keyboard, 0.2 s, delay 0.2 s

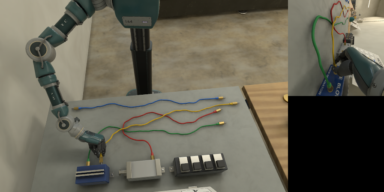R -244 866 220, 17 69 -70, 97 0 24, 0, tips 15 37 124, 17 58 126, 7 45 62, -10 43 56, -22 42 51. Base. Camera 910, -3 85 53, 100 4 0

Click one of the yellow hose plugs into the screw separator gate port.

> d1 r1 s3 e2 thumb 0 2 -1 index 0 -2 -1
